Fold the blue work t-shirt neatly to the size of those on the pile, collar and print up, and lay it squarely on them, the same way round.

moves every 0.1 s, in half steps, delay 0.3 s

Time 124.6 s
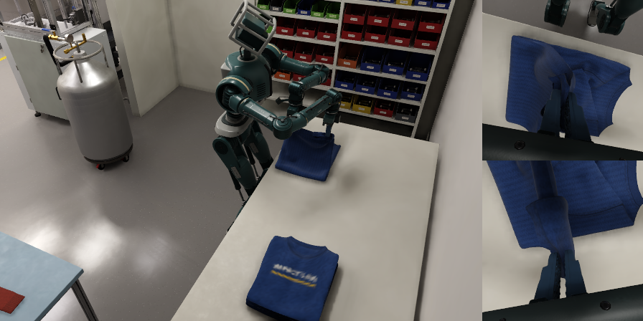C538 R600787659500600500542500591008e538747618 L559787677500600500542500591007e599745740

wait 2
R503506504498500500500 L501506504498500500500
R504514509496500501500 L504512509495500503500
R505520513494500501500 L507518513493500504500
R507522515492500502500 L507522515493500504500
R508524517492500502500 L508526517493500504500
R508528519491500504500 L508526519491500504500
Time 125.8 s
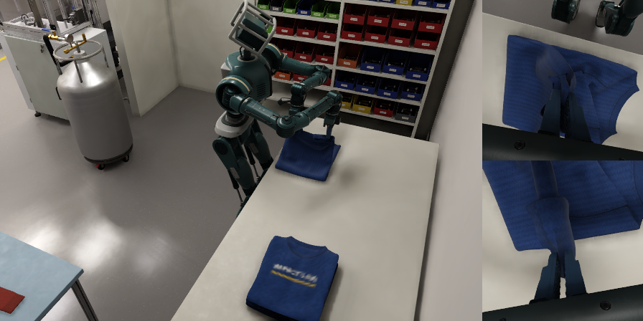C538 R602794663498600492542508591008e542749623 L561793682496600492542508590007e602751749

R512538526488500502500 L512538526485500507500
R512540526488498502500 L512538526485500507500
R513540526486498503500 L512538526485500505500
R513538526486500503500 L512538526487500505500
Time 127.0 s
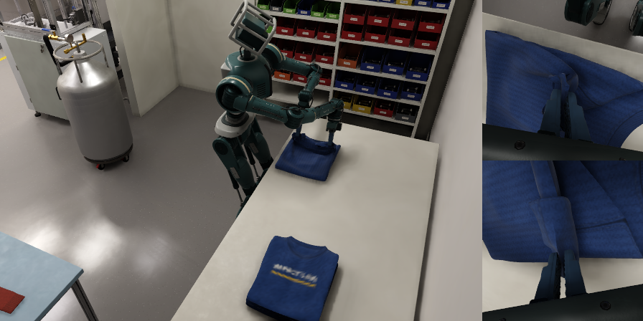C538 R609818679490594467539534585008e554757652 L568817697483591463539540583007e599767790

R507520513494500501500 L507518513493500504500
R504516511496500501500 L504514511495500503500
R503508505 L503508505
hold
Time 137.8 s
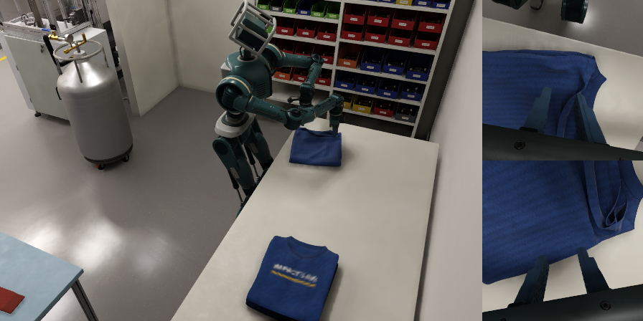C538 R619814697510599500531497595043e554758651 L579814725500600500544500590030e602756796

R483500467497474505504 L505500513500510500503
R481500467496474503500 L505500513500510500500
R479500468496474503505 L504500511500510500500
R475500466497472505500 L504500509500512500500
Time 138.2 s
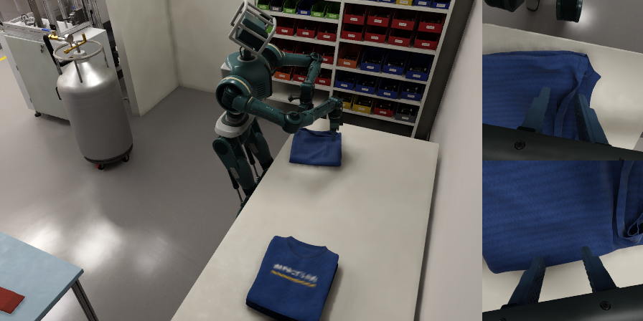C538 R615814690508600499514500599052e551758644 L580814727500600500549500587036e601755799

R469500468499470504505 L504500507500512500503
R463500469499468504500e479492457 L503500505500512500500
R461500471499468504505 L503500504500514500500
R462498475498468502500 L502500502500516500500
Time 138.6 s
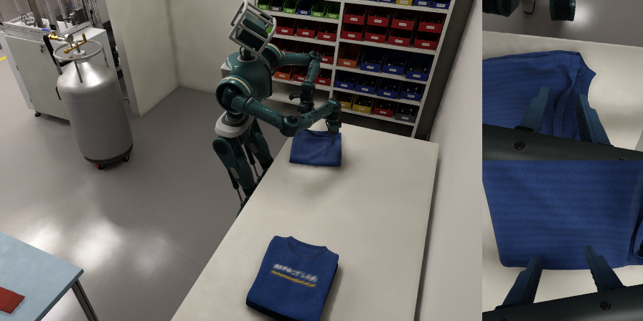C538 R611814684506600498496502600057e548758637 L581814730500600500555500584036e600754803

R463500481498468502504 L504500497500516500505e504492499
R467500488499468504500 L509500494500518500500
R472500493499468504504 L515500493500522500504
R475502497500468502500 L520502490500526500500
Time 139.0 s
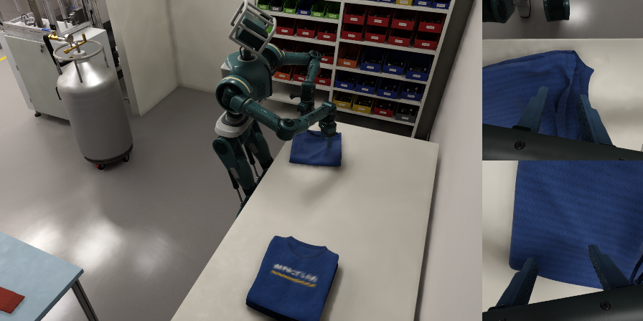C538 R602814677505600498469503595071e544757628 L582814730500600500564500576043e599753804

R475502499500466502505 L526502487500530500503
R476504501501466504500 L529500484500530500500
R476504503501466504503 L531500481500532500504
R476506503500464502500 L535500481500532500500
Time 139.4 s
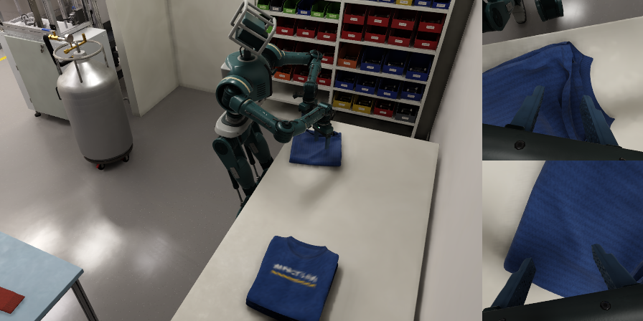C538 R596815676503600499447503585079e540757624 L585815729500600500577500564051e600752802

R476508503500466502504 L537500480500532500503
R478508502500468502500 L536500478498532500500
R480508504500468502500 L534502479498532498500
R482510504500470502500e497494495 L534502479500530498500
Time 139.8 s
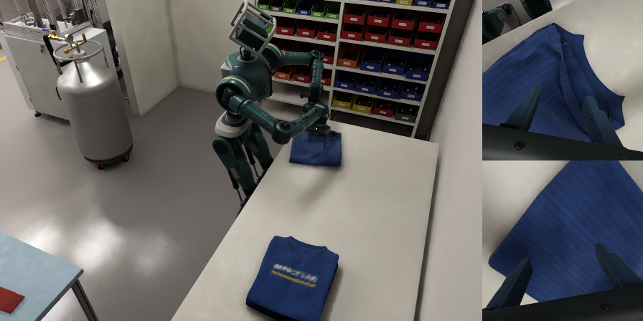C538 R592815676502600500429501571083e538757621 L591815725500600500588500547055e602751799

R482510504500474502500 L533502481500528500504
R488510502500476500500 L529502482500526500500
R491512504500478500503 L525502483500524500500
R493512504500482500500 L521502483500520498500
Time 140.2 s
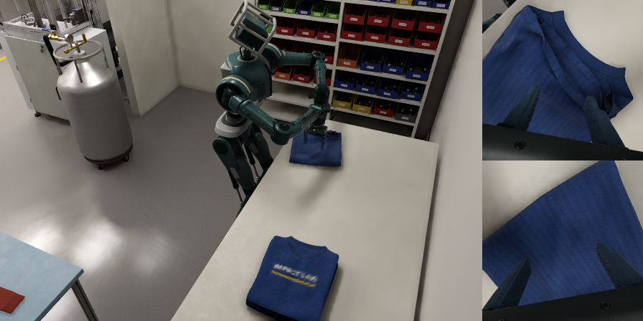C538 R587818677500600500413500550087e537757620 L600815720500600500597500523062e603750795

R495512503500486500500 L520504486500518498500e505494485
R496516501500486500500 L517508484500516500500e505494485
R496518501500486500500 L515510483500514500503
R496522503500488500500 L513514483500514500500
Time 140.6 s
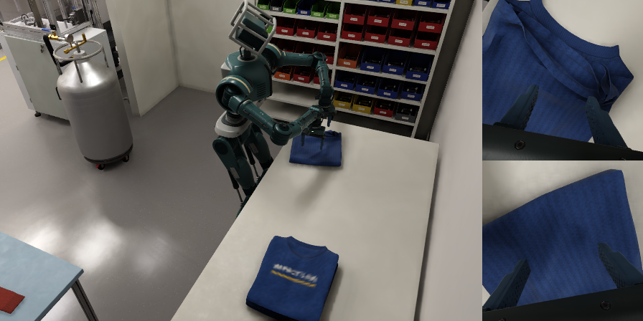C538 R585820677500600500407500538090e536757619 L605815717500600500600500508062e604750792

R496524503500490500500 L513516483500514500500
R496524503500490500500 L512516481500514500500
R498524500500490500500 L510516482500512500500
R498526500500492500500 L509518482500510498500
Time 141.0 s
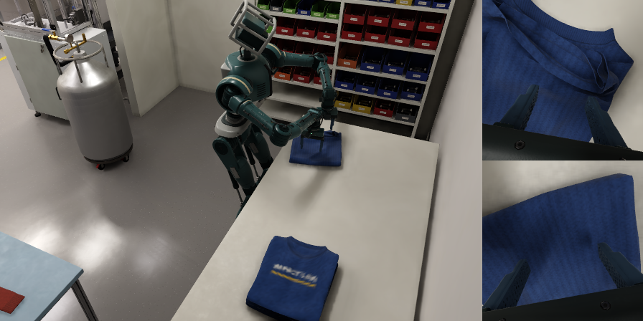C538 R584824678500600500404500527090e536759620 L608818713500600500600500495062e605750788

R498526502500494500500 L509518482500510498500
R498526502500496500500 L509518484500510500500
R500524502500496500500 L507518484498508500500
hold
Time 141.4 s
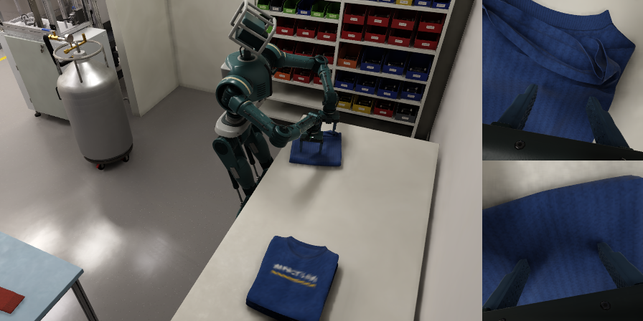C538 R584830678500600500402500521090e536761620 L610822709500600500599500486065e605752783

R500506500 L501504496500502500500
hold
hold
R500500500
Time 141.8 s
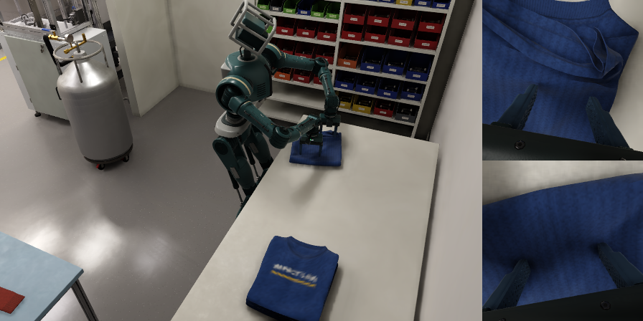C538 R584833679500600500402500519090e536763621 L611824707500600500598500482065e605753780

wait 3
L500504502
R500502500 L501510504
R500504500 L501518504
L503520504
R500504500 L503522504
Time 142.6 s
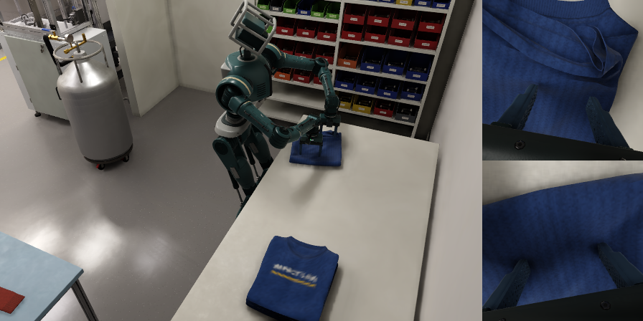C538 R584833678500600500402500519090e536763621 L612825707500600500598500481065e605753780

R500506500 L501522506
L501518504
R500504500 L503514504500500500497
hold
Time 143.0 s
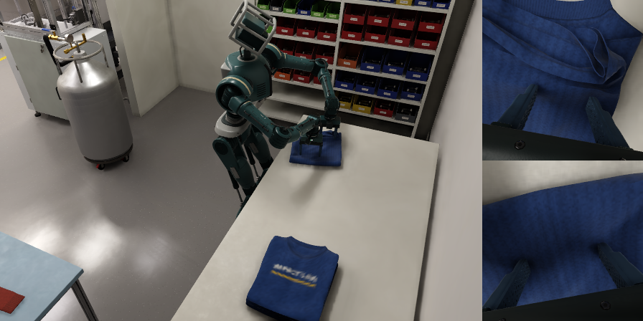C538 R584834678500600500402500519090e536764622 L612829707500600500598500481065e605755780

hold
hold
hold
hold
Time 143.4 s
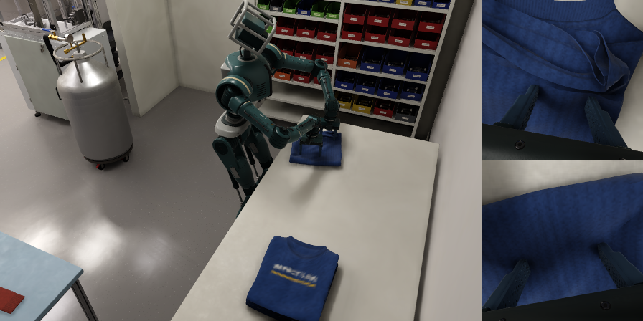C538 R584834678500600500402500519090e536764622 L612832708500600500598500481062e604757780

hold
L501502506500500500503
L502502512
L503502516
L504500518500500500497
L504500520
L504502520
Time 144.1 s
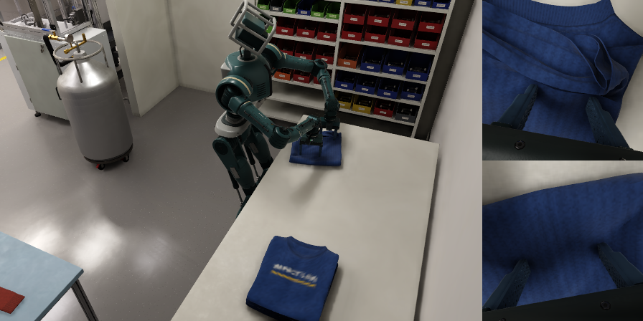C538 R584834679500600500402500519090e536764622 L613832710500600500598500481065e604757782

L504502520
L506502521
L506500521
L504500522500500500503
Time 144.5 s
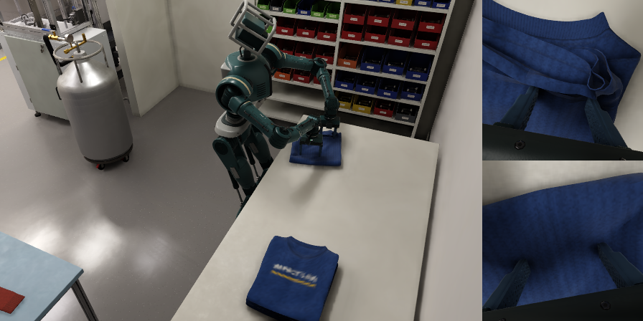C538 R584834679500600500402500519090e536764622 L613832714500600500598500481062e604756785

L504500522
L505502524
L505502524500500500497e498492519
L505500524e498490519
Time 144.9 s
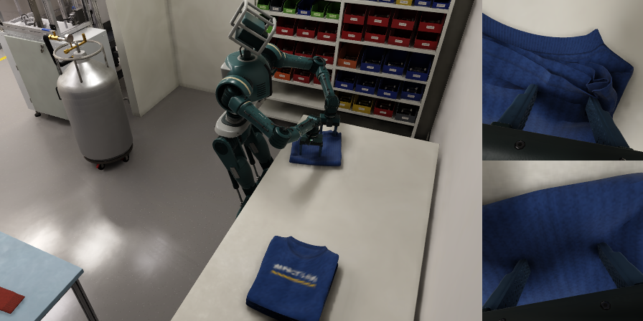C538 R584834679500600500402500519090e536764622 L614832718500600500598500481065e603756789

L506500521
L505502524
L505502524
L505500524
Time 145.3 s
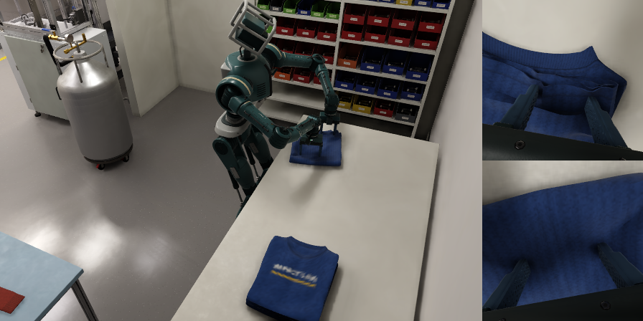C538 R584834679500600500402500519090e536764622 L615832723500600500598500481062e603754794

L507500523
L504500522500500500503
L504502522
L504502520
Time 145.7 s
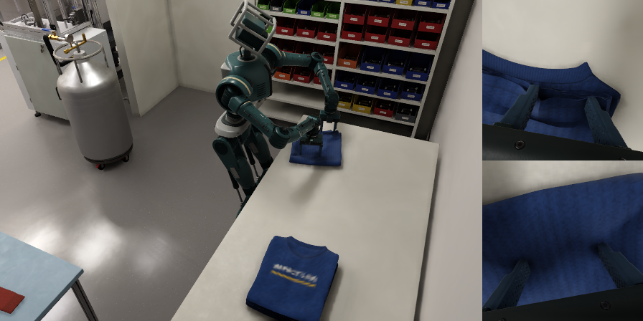C538 R584834679500600500402500519090e536764622 L616832728500600500598500481062e601754798

L506502519
L506500519
L504500518
L504500518
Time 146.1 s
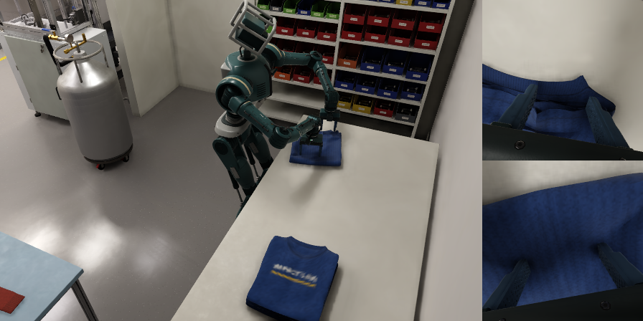C538 R584834679500600500402500519090e536764622 L617832732500600500598500481065e600753802

L503500516
L503498514500500500503
L500490508
L494480501500500500507
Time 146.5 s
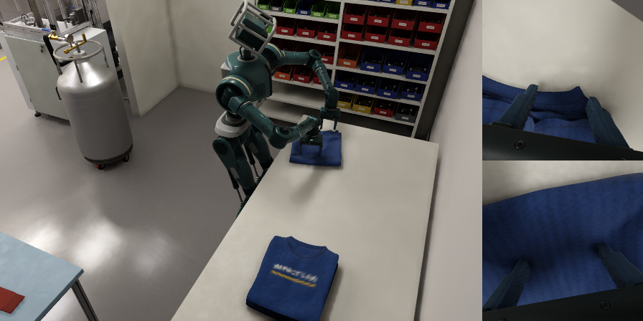C538 R584834679500600500402500519090e536764622 L618832737500600500598500481065e599753805

L489468498
L487462499500500500512
L488460500
L487460499500500500505
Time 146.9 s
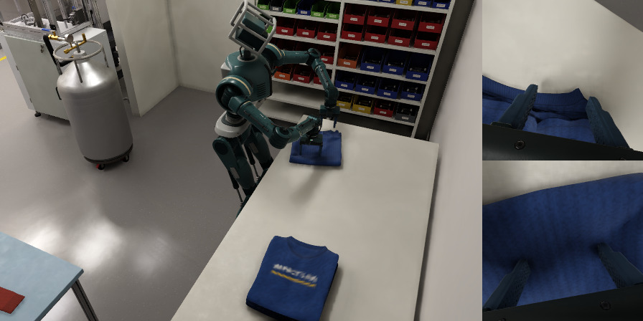C538 R584834679500600500402500519090e536764622 L617829738500600500598500481065e598752807

L487466499e502480502
L490474500
L494486501
hold
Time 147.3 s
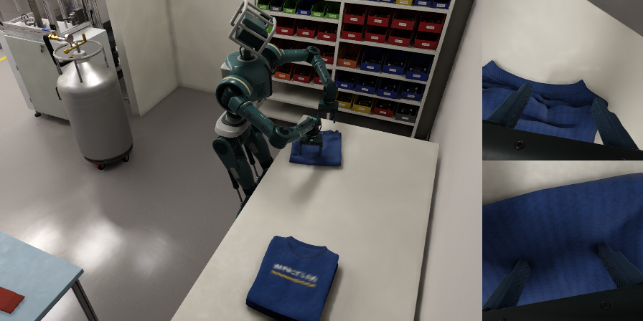C538 R584834679500600500402500519090e536764622 L615821738500600499598499481080e598749809

hold
hold
hold
hold
L502502498
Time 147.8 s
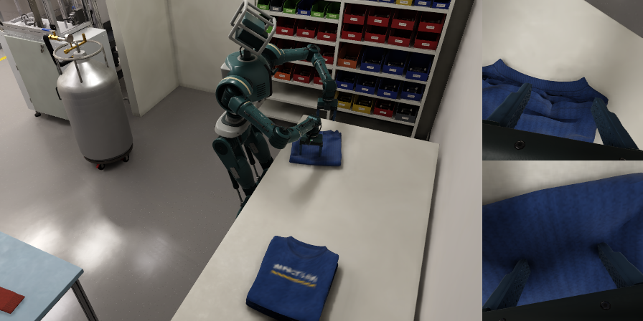C538 R584834679500600500402500519090e536764622 L614818738500600500598500481080e598746810

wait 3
L487500488
L472500475
L460502465
L455504462
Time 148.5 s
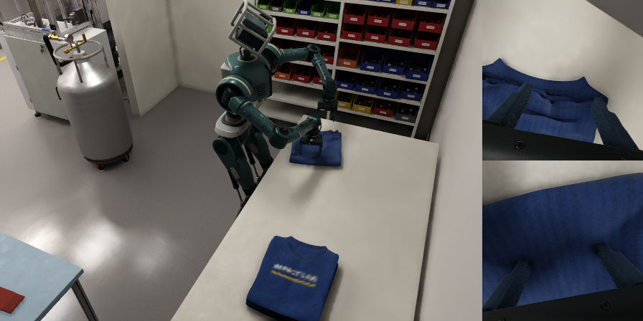C538 R584834679500600500402500519090e536764622 L614818738500600500598500481080e598746810

L453506461
L451508459
L455510462
L463512469500500502500
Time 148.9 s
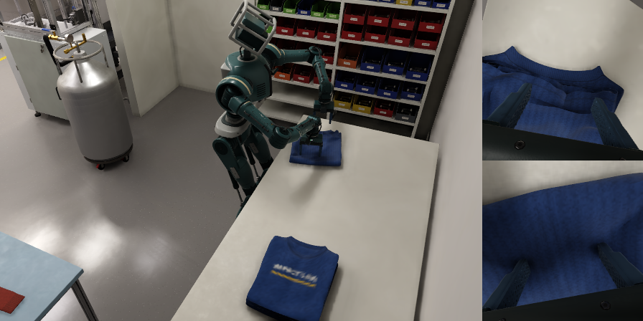C538 R584834679500600500402500519090e536764622 L607819732500600499598500481080e600748805

L473518477
L485522485
L490528490
L493534493500500500500
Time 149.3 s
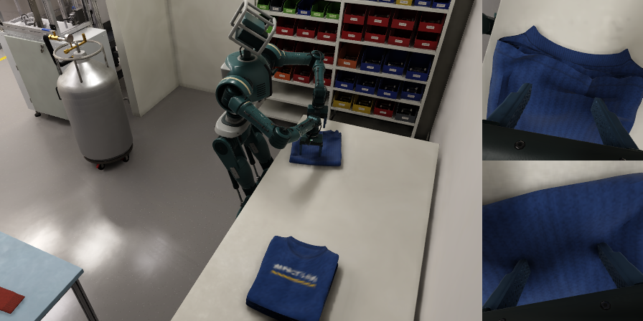C538 R584834679500600500402500519090e536764622 L597821723500600500598500481080e602751797

L495538495
L495538497
L498534498e498510492
L500528498
